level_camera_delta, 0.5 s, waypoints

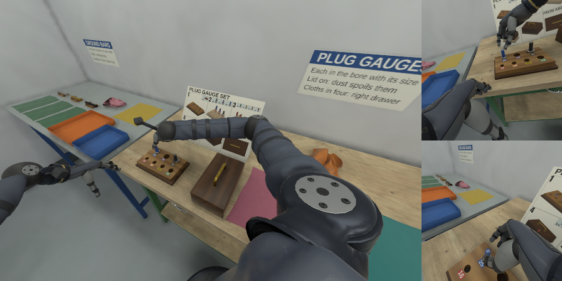R -266 456 500, -52 85 2, -2 -4 100, 18, tips 15 24 124, 15 71 126, 6 43 74, -10 40 66, -22 39 59. L -424 508 325, 33 94 -3, -17 3 -98, 96, tips 15 12 123, 21 -106 124, 4 -106 125, -13 -107 122, -28 -104 102. Base. Head -41 41. Camera 1452, 0 66 75, 100 0 0

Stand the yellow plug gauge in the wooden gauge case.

R676433492500497465499t500501500i500500500m500500500r500500500l500500500 L500500500 B500500500
